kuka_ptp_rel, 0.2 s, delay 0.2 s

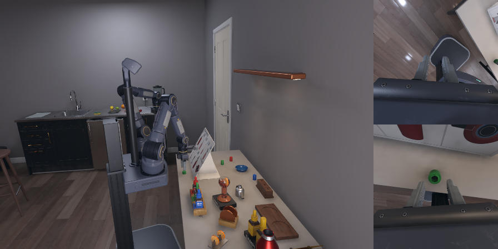R joints -55 54 -26 121 15 21 25, 317 -12 54, 0 0 -100, -3 -100 0, 43. L joints 33 -17 1 111 -17 75 0, 241 411 328, 1 0 -100, 50 -87 1, 25. Torso joints 576. Base. Camera -182 -1501 808, 33 91 -26, 94 -35 -4

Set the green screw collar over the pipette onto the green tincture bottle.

R: PTP_REL {A1 1.80, A2 2.70, A3 1.39, A4 -0.73, A5 0.40, A6 -2.41, A7 -0.44}
